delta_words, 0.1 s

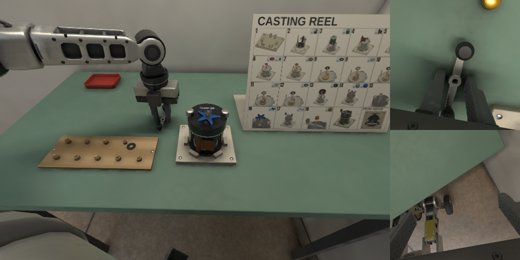R 465 128 121, 0 100 0, 93 0 -37, 110. L -102 341 391, 0 100 1, 100 0 -7, 27. Base. Head 22 45. Camera 1203, 0 71 70, 100 0 0

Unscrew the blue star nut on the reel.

R right 0 L right 1 up 6 tipaway 0 B500500500
